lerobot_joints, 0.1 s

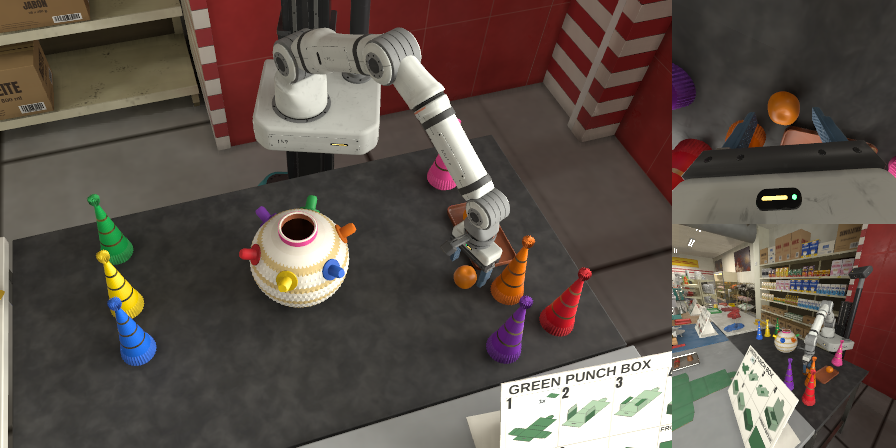R joints -41 53 72 0 55 92, 563 440 55, 0 0 -100, -77 -64 0, 80. Torso joints 458. Base. Camera 1399 169 1290, -61 -3 -79, -7 100 1
{"j1.pos": -41.2, "j2.pos": 53.0, "j3.pos": 71.7, "j4.pos": 0.0, "j5.pos": 55.3, "j6.pos": 91.6, "grip.pos": 73, "t1.pos": 457.6, "forward.pos": 0.0, "left.pos": 0.0, "turn_left.pos": 0.0}

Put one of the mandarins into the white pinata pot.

{"j1.pos": -41.3, "j2.pos": 54.4, "j3.pos": 72.4, "j4.pos": 0.0, "j5.pos": 52.7, "j6.pos": 91.6, "grip.pos": 68, "t1.pos": 457.6, "forward.pos": 0.0, "left.pos": 0.0, "turn_left.pos": 0.0}
